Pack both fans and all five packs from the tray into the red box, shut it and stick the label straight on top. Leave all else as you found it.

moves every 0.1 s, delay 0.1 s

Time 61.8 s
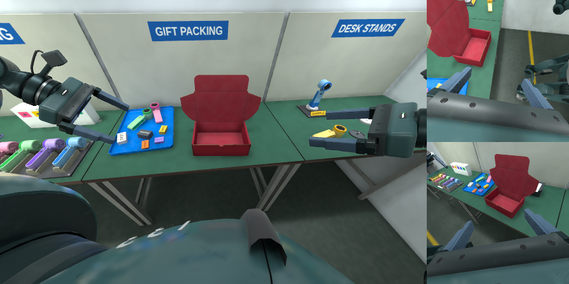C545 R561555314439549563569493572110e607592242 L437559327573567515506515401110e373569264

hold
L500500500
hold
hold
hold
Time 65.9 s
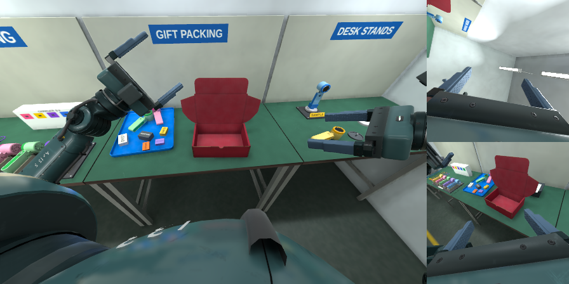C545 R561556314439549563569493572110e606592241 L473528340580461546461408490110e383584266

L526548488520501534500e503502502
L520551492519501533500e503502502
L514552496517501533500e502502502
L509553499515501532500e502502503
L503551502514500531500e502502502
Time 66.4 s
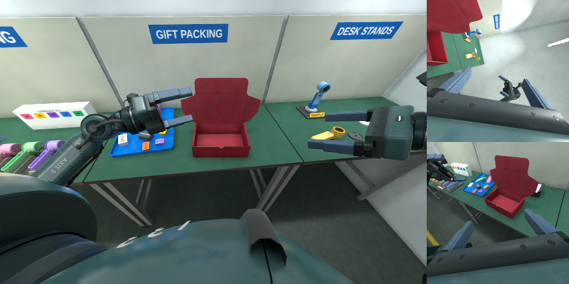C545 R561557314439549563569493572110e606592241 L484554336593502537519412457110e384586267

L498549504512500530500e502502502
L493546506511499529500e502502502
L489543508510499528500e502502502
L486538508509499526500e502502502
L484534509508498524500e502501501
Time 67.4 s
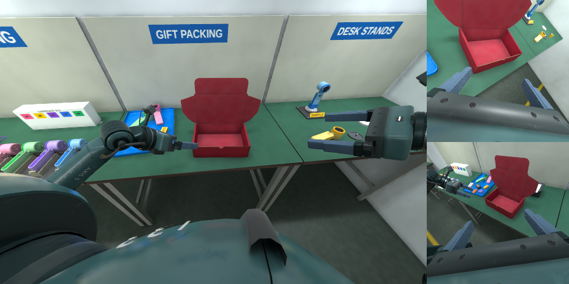C545 R561557314439549563569493572110e606592241 L471594344559562552576478440110e387588268

L486512506503498513500e502501502
L487509505502498510500e501501501
L489507504502498508500e501501501
L492505503502498507500e501501501
L495503502501499505500e501500501
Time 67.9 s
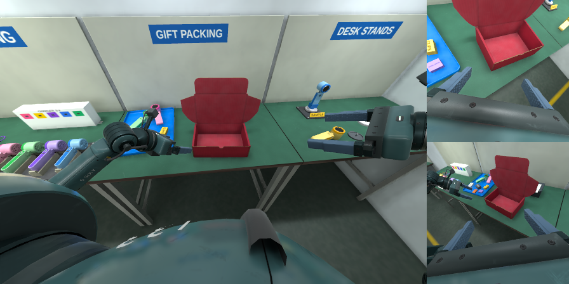C545 R561556314439549563569493572110e606592241 L464599346542570557581498442110e388589269

L497502500
hold
hold
R501499500
R504496499502502502500
R508491499504504505500
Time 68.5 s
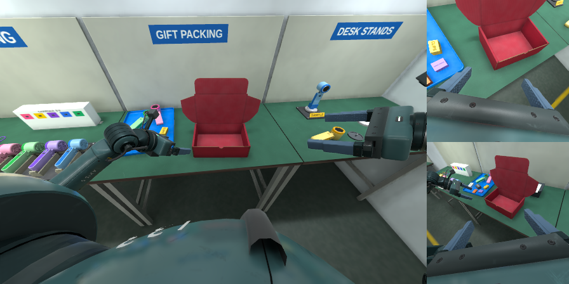C545 R561557314439549562569493572110e606592241 L463600347541571558582500442110e388589269

R513484498507506508500
R518479497509508510500
R521477497510509511500
R521477497510509511500
R521477497510509511500
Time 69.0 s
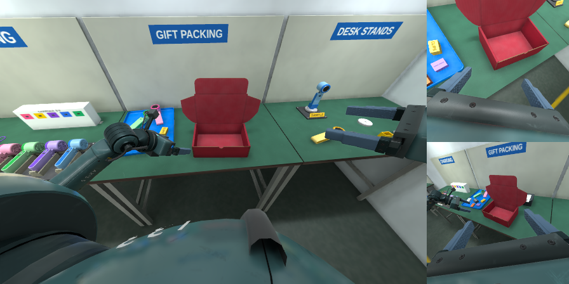C545 R569548313442531575578495562110e604596236 L463600347541571558582500442110e388589269

R520478496509509510500e488510499
R517482497507507508500e490508501
R512488498506505506500e493506501
R506494499e497504500
R502498500501501501500e499501500
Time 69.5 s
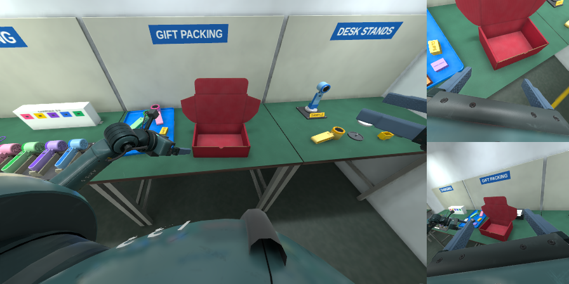C545 R578538311450510586586500550110e599600235 L463600347541571558582500442110e388589269

R500499500
hold
hold
hold
B503500503
B512501510
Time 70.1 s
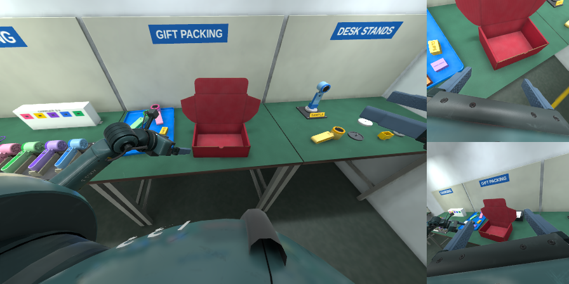C545 R579537311451509586587500550110e599601235 L463600347541571558582500442110e388589269

B525503521
B539505532
B549507541
B557508548
B561509552
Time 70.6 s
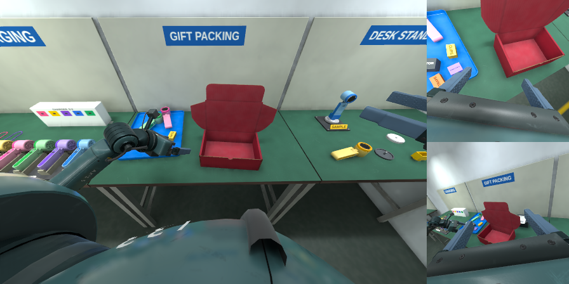C545 R579537311451509586587500550110e598601230 L463600347541571558582500442110e388589268

B563509554
B562509552
B556508548
B549507542
L500499499 B539506534
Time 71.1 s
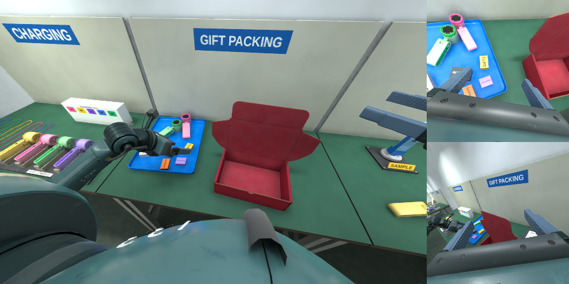C545 R579537311450509586587500550110e598600230 L463600346541571557582500442110e388589268

B527504523
B513502512
hold
hold
hold
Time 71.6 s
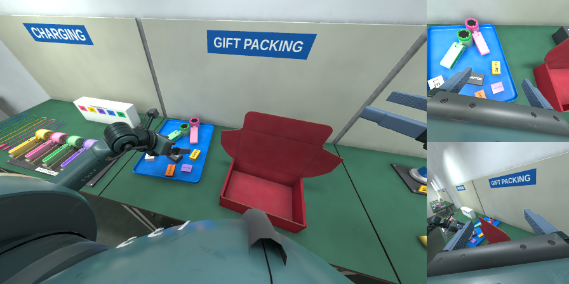C545 R579537311450509586587500550110e599600235 L463600347541571558582500442110e388589269

hold
hold
hold
L496506504497500502484
L491512509493500505500
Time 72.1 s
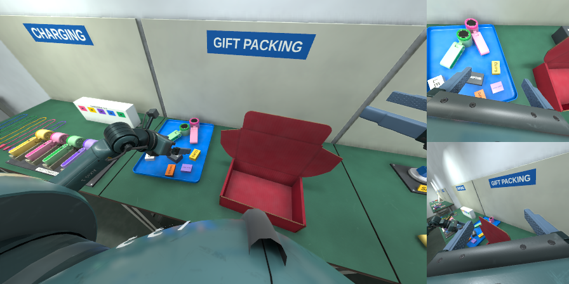C545 R579537311451509586587500550110e599600235 L463600347541571557582500442110e388589269

L485519514489500508500
L481524517486500510500
L479526519484500511500
L480525519484500511500
L483520515487500510500
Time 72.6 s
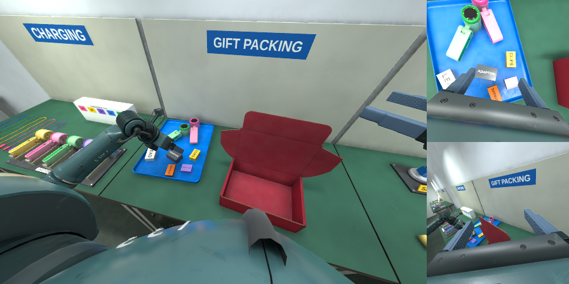C545 R579537311451509586587500550110e599601235 L454611355527588538582499443094e390586279

L488514511491500507500
L494507505496500504500
L498502501499500501500
hold
hold
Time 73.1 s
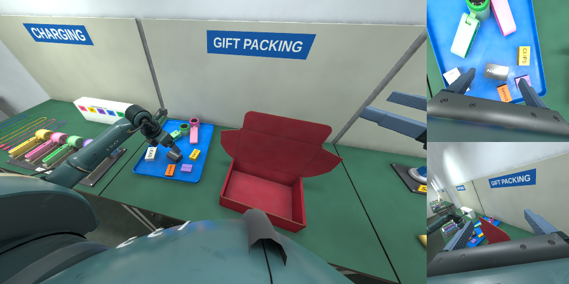C545 R579537311451509586587500550110e599600235 L449616359520594528582500443094e394585287

L500506501500500500497
L499513502500500500496
L499521502
L500527503500499500497
L502528503
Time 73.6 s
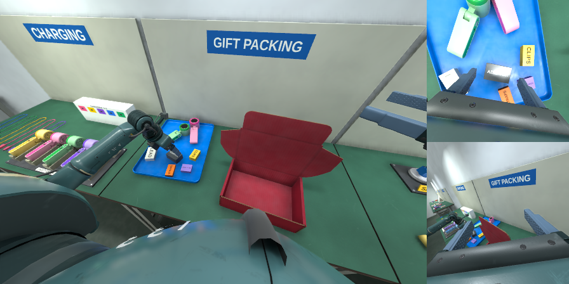C545 R579537311451509586587500550110e599600235 L449623360520594528582500443087e394586286

L503525503500500500497
L502519503
L501513502501500500497
L500506501
L500502500
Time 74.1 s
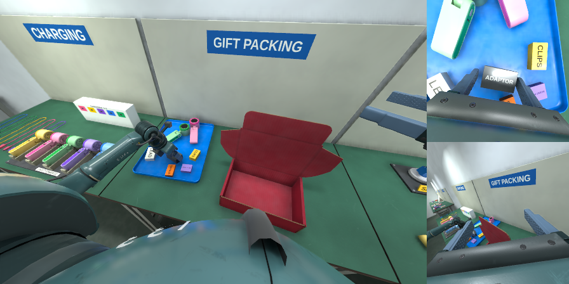C545 R579537311451509586587500550110e599600235 L450634361519594528582500443081e396590284

hold
L500500500500500500497
L500500500500500500496
hold
L500500500500500500497
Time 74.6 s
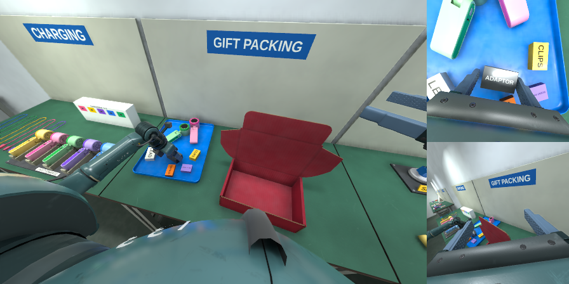C545 R579537311451509586587500550110e599600235 L450634361519594529582500443077e397590284

hold
L500500500500500500497
hold
L500500500500500500497
hold
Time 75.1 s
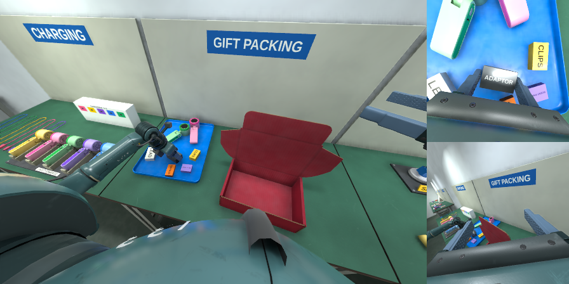C545 R579537311451509586587500550110e599601235 L450634361519594529582500443068e397590284

L500500500500500500497
hold
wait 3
L499492499
L498482498e498497501
L497469496
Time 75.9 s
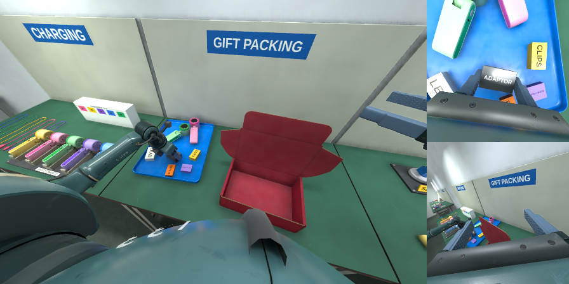C545 R579537311451509586587500550110e599601235 L450632361519594529582500443066e396590284

L498460493
L503455490500504500500
L511458487499508500500
L521469483499513501500
L529481481500516500500
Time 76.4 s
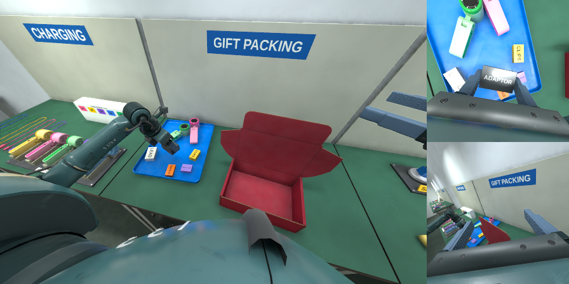C545 R579537311451509586587500550110e599601235 L452611356521594527578500437066e393584287

L534491480500518500500
L536496480500518500500e516508510
L536499481500518500500
L536499481500519500500
L535498481500519500500
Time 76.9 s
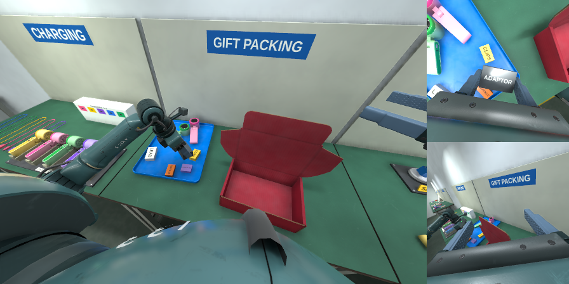C545 R579537311451509586587500550110e599600235 L470607345528594518553501415066e399586292

L535499480500518499500
L535499480500518499500
L535499480500518500500
L535498481500518500500e526506511
L535498481500518500500e527506510
